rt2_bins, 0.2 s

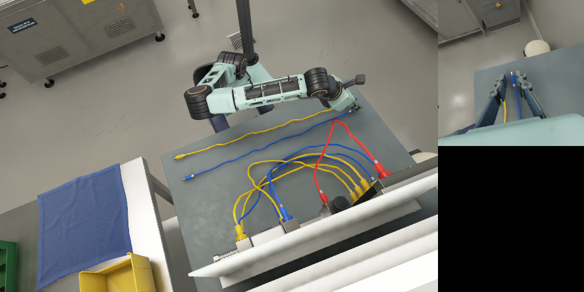R 451 273 64, 7 63 -78, 99 -13 -1, 25. Camera 803 -270 934, -47 5 -88, 45 87 -19

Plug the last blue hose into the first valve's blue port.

0 127 127 115 147 125 128 210
